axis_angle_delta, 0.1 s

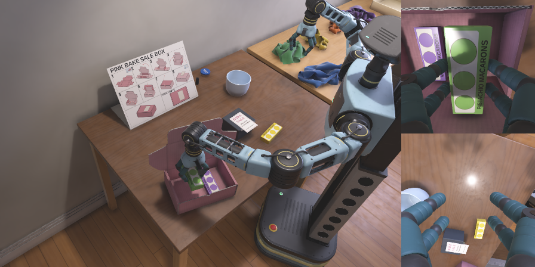R 310 -367 305, 0 0 -100, -98 21 0, 55, tips 18 -36 131, 19 36 131, -19 36 131, -19 -35 131. L 556 401 122, 0 0 -100, 74 67 0, 44, tips 18 30 131, 19 -30 131, -19 -30 131, -19 30 131. Base. Camera 338 1058 1093, 20 -65 -73, -93 -36 7

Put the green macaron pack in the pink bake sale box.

right position: 0.0 0.0 0.0; gripper: 5.6; thumb: 0.0 0.0 0.0; index: 0.0 0.0 0.0; middle: 0.0 0.0 0.0; ring: 0.0 -0.1 -0.1
left position: -0.2 0.3 -3.6; gripper: 2.9; thumb: 0.0 -0.4 -0.1; index: 0.0 0.6 -0.1; middle: 0.0 0.6 -0.1; ring: 0.0 -0.6 -0.1
base: 0.0 0.0 0.0
